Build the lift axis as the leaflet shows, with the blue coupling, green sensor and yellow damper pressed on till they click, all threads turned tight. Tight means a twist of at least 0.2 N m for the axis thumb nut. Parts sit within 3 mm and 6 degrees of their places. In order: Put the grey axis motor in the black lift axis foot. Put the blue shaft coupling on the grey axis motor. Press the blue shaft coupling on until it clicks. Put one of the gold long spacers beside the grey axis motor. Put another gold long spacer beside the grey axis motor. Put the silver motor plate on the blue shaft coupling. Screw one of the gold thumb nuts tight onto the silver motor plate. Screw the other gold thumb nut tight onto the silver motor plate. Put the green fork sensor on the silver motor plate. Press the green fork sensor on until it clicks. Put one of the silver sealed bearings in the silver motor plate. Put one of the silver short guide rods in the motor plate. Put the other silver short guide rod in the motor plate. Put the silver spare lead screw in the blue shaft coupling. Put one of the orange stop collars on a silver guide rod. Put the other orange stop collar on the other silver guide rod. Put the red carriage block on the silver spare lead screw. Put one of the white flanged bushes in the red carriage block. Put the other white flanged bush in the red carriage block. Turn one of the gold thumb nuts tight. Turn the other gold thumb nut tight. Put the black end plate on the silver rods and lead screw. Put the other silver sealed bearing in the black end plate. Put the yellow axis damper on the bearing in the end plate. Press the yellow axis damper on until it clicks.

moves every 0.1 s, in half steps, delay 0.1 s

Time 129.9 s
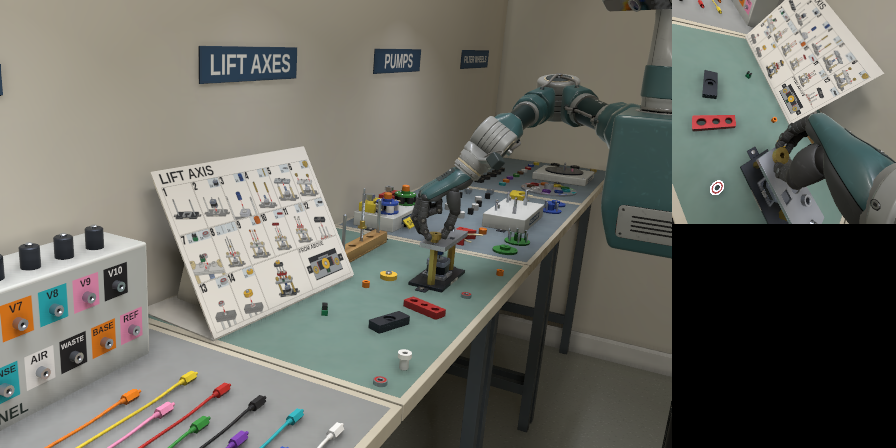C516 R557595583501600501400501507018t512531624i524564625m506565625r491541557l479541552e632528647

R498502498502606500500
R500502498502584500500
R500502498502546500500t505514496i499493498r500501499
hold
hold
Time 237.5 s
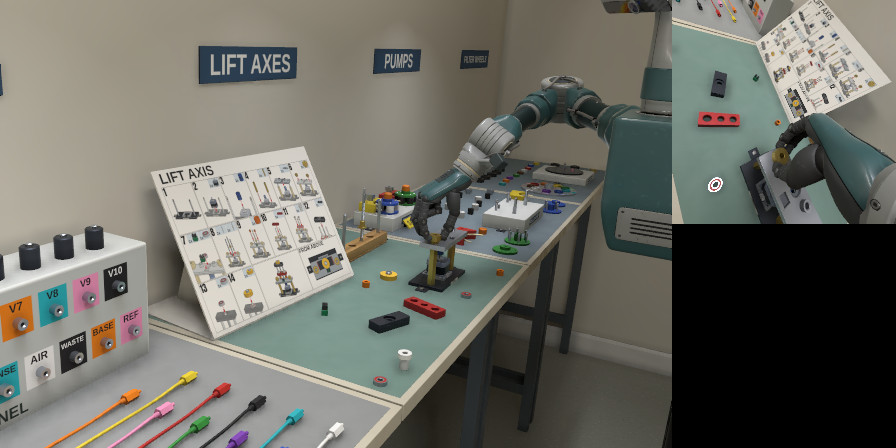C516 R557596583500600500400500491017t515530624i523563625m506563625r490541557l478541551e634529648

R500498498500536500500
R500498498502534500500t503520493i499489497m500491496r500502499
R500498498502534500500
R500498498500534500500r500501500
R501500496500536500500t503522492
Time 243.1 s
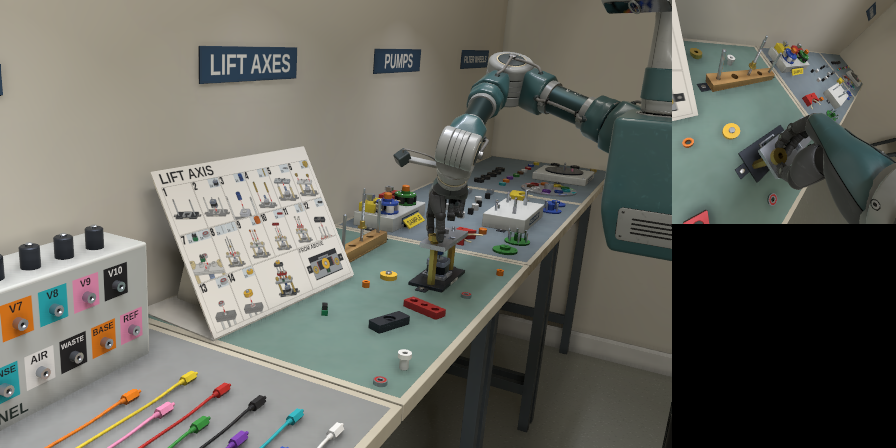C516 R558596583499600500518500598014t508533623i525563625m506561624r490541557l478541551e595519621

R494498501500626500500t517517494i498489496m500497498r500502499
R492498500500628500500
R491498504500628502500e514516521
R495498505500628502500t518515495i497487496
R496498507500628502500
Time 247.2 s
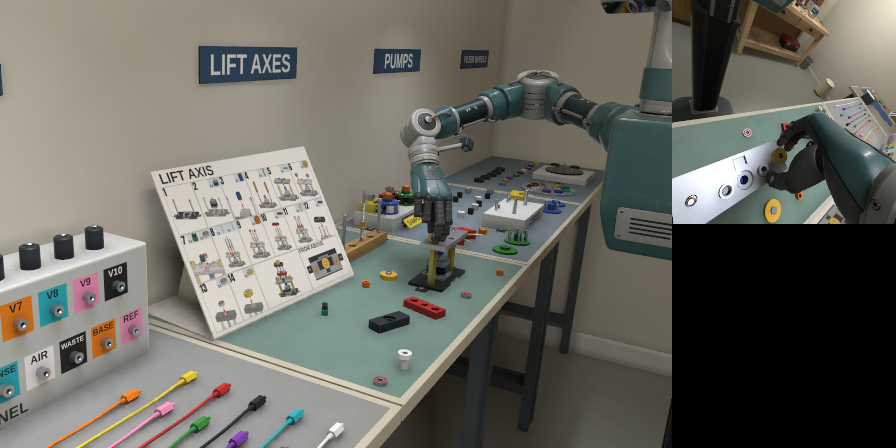C516 R557595584500600500539500408035t517520625i524570626m506570626r490540566l479539560e614528639

R503498497500380500500
R502500498500386500500
R500504498502426500500
R500508500t499503500i500496500m500496500
R502508500502496500500t500505500i500494500m500494500
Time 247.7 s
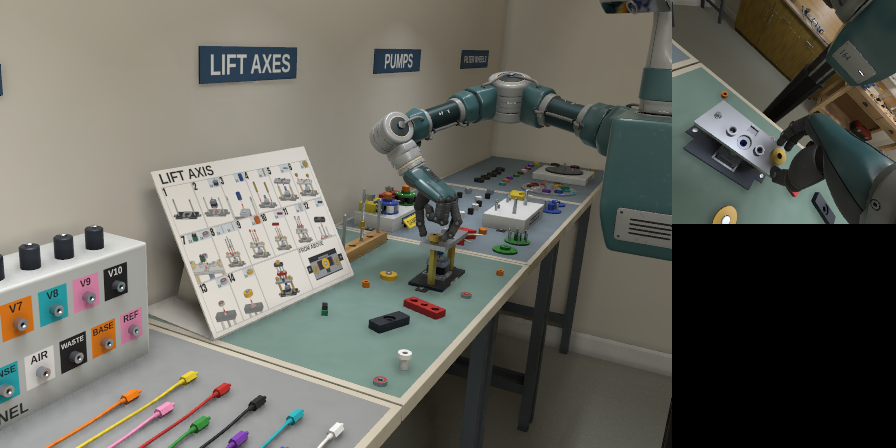C516 R557595583499600500591500459032t515523625i524570626m506570626r490540566l479539560e600528630

Rt500505500i500494500m500494500
Rt500505500i500494500m500494500
Rt500505500i500494500m500499500
Rt500505499i500497499m500497499
Rt501515495i499492497m500492496r500500498l500500498
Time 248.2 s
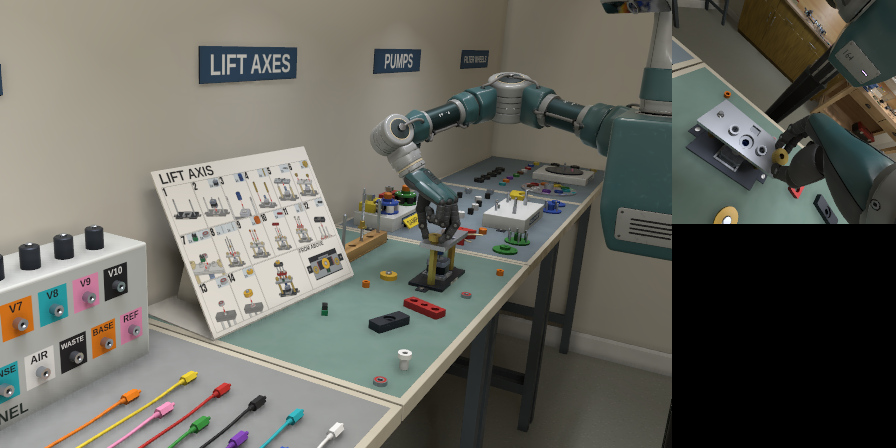C516 R557596583499600500591500460020t515528625i524563626m506565626r490540566l479539560e600529629

Rt502520493i498490496m499489495r500500497l501500497
hold
Rt501520494i498489497m499488496r500500497l501501497
Rr500500497
Rl500500498
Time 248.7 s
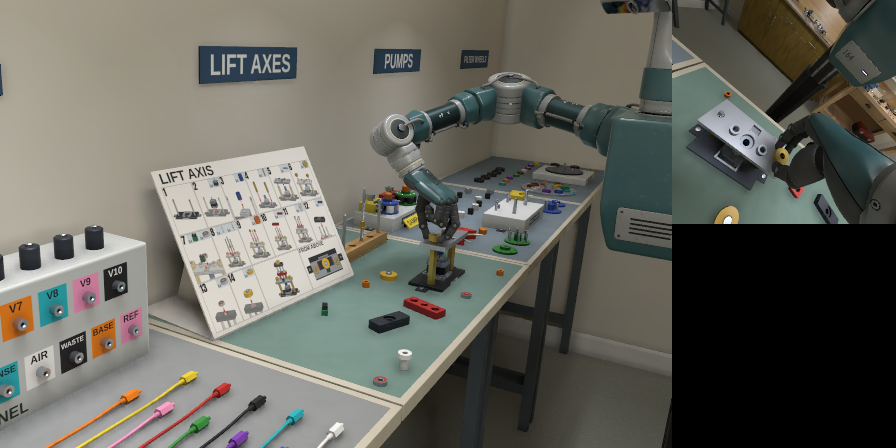C516 R557596584500600500591500460018t515530624i524562625m505563626r490540562l479540556e600529629

Rr500500497l500500498
hold
Rt502520493m500489495r500501497l500501498
R499498496500502500500t502524491i497487495m500487494l500501498
R499498496500514498500t503527490i497486495m500485493r500501498
R497498495500526498500t503528489i497485494l500501499
R497498495500534500500r499501499l500501499
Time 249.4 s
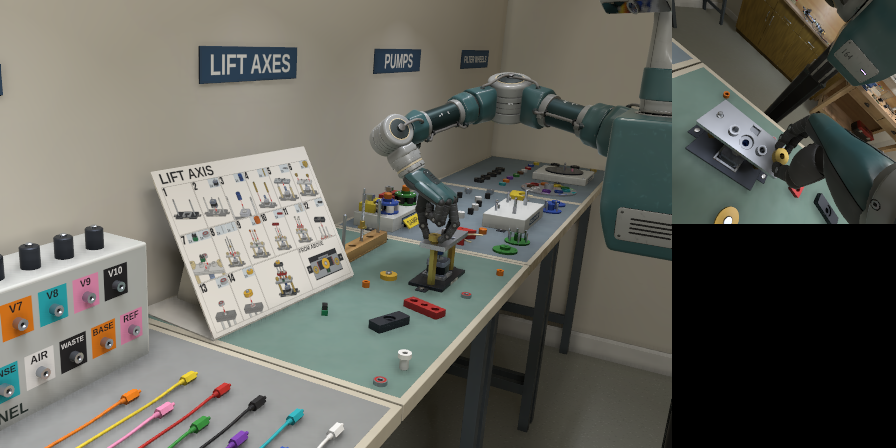C516 R557596584500600500590500457017t515530624i524562626m506563626r490541557l479541552e600529629

R497498495500536500500
R497498495500536500500
R497498495500536500500m499484493r500501499
R497496495500538502500
R497496495500538502500
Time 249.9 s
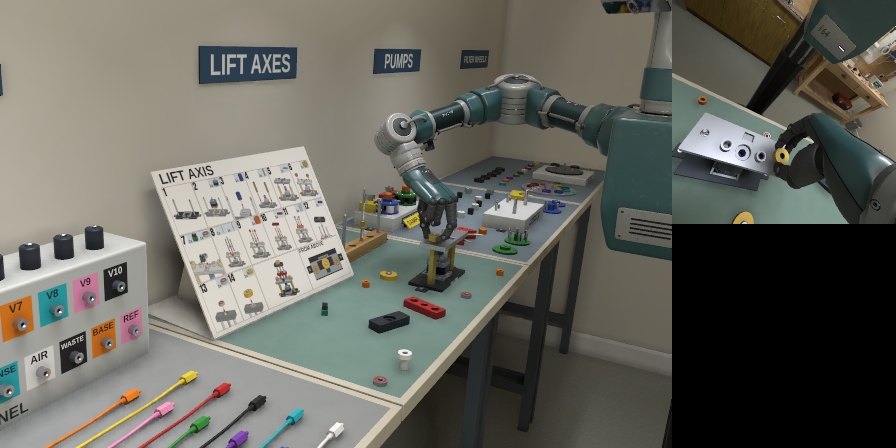C516 R557596584501600500573499432016t512531624i524562625m506564626r490542556l478542551e604529633

R497496495500536502500t508526490
R497496495500536500500
R497496495500538500500t511526490
R497496495502538500500
R497496495502538502500t513527490e528488514
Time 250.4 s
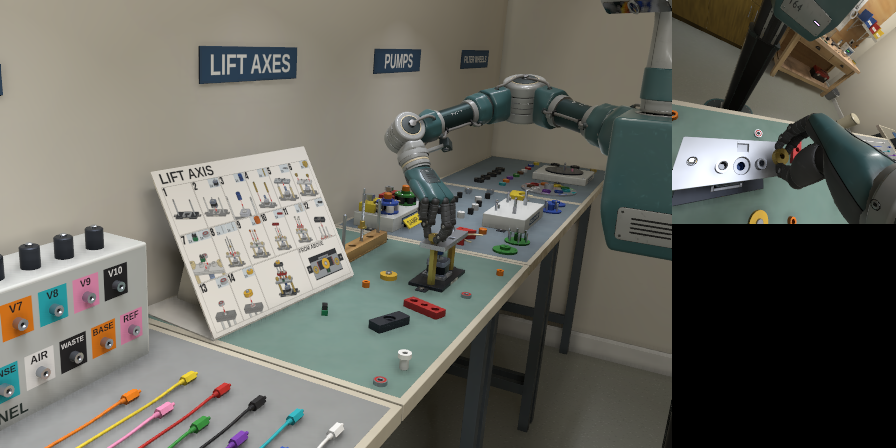C516 R557596584501600500549499413015t509532624i525561625m505563626r490543556l478542551e611529638

R497496495500536502500
R500498498500524500500t514527489i496484494m500488494
Rt514527489i496483494m501491496
hold
hold
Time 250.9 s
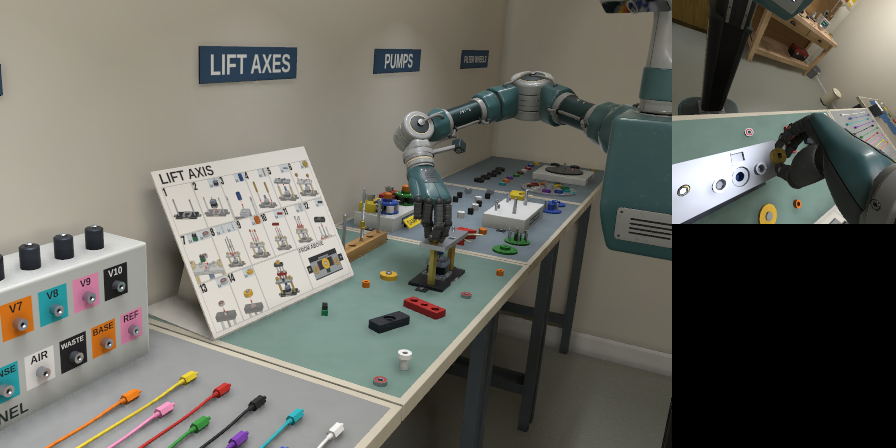C516 R556596583501600500528499404013t510532624i525563625m505558624r490543556l478542551e615527640

R502500498500500500500t514527489i496481493
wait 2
R506498499
Rt511523491i498483494m499495497
Rt505510497i499493498m500498499
Rt500499500i500501500m500501500
hold
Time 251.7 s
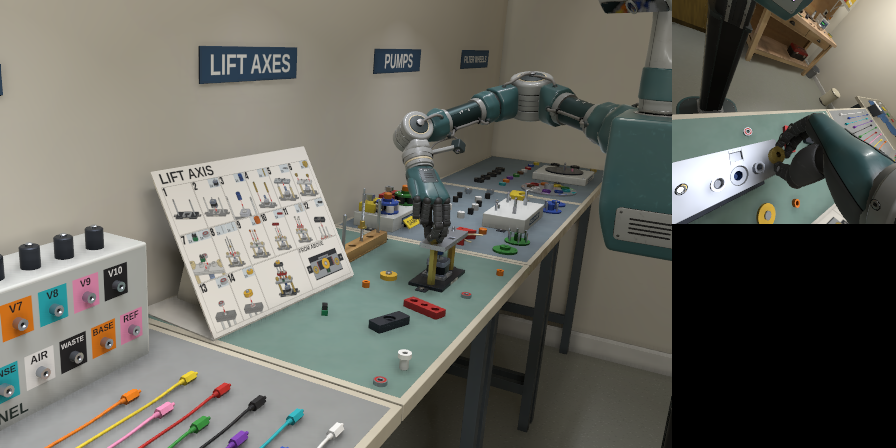C516 R556596583500600499528499404014t512532624i524565626m506557624r490543556l478542551e616528640

Rt501498500i499501500m500502500
Rt501498500i499501500m500502500
Rt501496500i500504500m501505500r500500501
Rt502492500i500507499m501511500r500498503l500500503
Rt502494500i500505499m501513501r500498506l501498505
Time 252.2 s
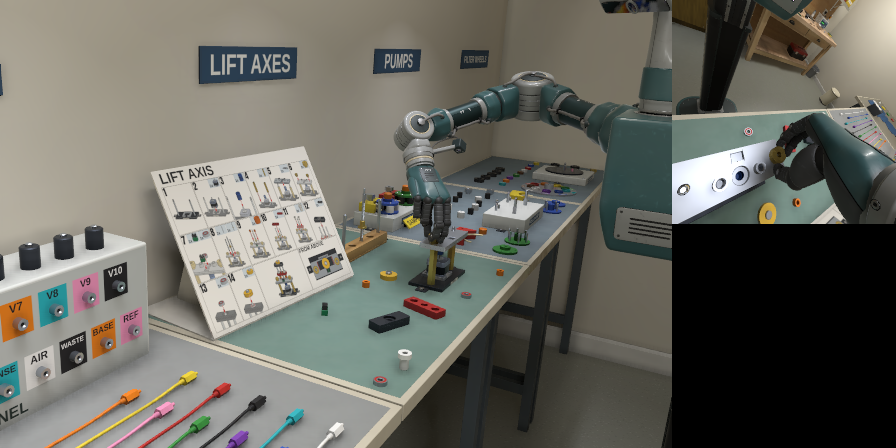C516 R556596583500600499528499404023t513528624i523569626m506562624r490542556l478542551e616527640

Ri500501500m500510501r500499504l500499503
Ri500498500m499502501l501498505
Rt501500500r500500502
Rm500497500
Rr500500502l500500502
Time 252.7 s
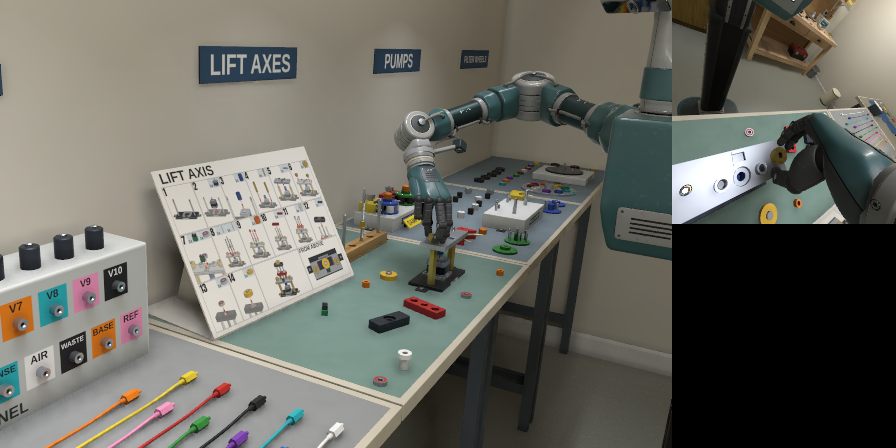C516 R556596583501600499528499404033t514523624i523571626m506572625r490541562l479539557e616528640

Rr500500502
Rr500500502l500500501
Rr500500502
R501500496
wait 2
R502492498502452502500
R506486501502404502500
